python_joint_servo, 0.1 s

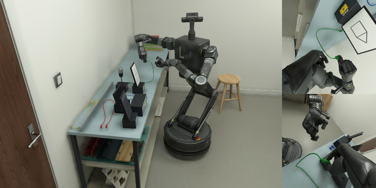R joints 75 88 -54 124 116 -76 -23, 322 -301 254, -6 -3 -100, 49 87 -5, 0, tips 16 35 123, 17 55 125, 6 45 63, -10 43 56, -22 42 51. L joints 61 19 -77 128 -139 32 41, 283 -198 283, 19 -89 42, 21 46 86, 19, tips 17 -23 106, 17 -71 107, 6 -44 74, -10 -40 66, -21 -39 60. Torso joints 286. Base. Camera 1840 1257 1078, -60 -64 -47, -71 70 -5
right.servo_j([1.309, 1.538, -0.935, 2.158, 2.017, -1.319, -0.400])
right.gripper.move(0.000)
right.move_thumb(0.016, 0.035, 0.123)
right.move_index(0.017, 0.055, 0.125)
right.move_middle(0.006, 0.045, 0.063)
right.move_ring(-0.010, 0.043, 0.056)
right.move_little(-0.022, 0.042, 0.051)
left.servo_j([1.072, 0.325, -1.351, 2.234, -2.427, 0.560, 0.719])
left.gripper.move(0.019)
left.move_thumb(0.017, -0.023, 0.106)
left.move_index(0.017, -0.071, 0.107)
left.move_middle(0.006, -0.044, 0.074)
left.move_ring(-0.010, -0.040, 0.066)
left.move_little(-0.021, -0.039, 0.060)
torso.move(0.286)
base.move(0.000, 0.000, 0.000)

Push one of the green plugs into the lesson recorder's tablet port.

right.servo_j([1.328, 1.505, -0.919, 2.184, 1.998, -1.323, -0.319])
right.gripper.move(0.001)
right.move_thumb(0.021, 0.063, 0.110)
right.move_index(0.022, 0.029, 0.111)
right.move_little(-0.021, 0.042, 0.051)
left.servo_j([1.176, 0.255, -1.372, 2.215, -2.405, 0.741, 0.745])
left.move_middle(0.006, -0.043, 0.075)
left.move_ring(-0.010, -0.041, 0.066)
